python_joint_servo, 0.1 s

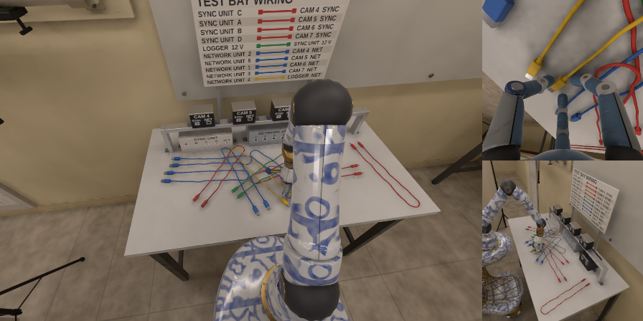R joints 6 33 -9 117 -7 40 38, 408 -126 820, -19 -12 -97, 68 -73 -5, 31, tips 0 -24 147, 20 12 147, -20 12 147. Torso joints 504. Base. Head -8 50. Camera 16 140 1524, 64 -9 -77, -14 -99 0
arm.servo_j([0.106, 0.582, -0.155, 2.038, -0.125, 0.692, 0.672])
arm.gripper.move(0.031)
arm.move_thumb(0.000, -0.024, 0.147)
arm.move_index(0.020, 0.012, 0.147)
arm.move_middle(-0.020, 0.012, 0.147)
torso.move(0.504)
base.move(0.000, 0.000, 0.000)
head.move(-0.140, 0.872)

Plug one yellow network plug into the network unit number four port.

arm.servo_j([0.109, 0.593, -0.156, 2.042, -0.125, 0.675, 0.671])
arm.gripper.move(0.022)
arm.move_thumb(0.000, -0.019, 0.147)
arm.move_index(0.015, 0.009, 0.147)
arm.move_middle(-0.015, 0.009, 0.147)
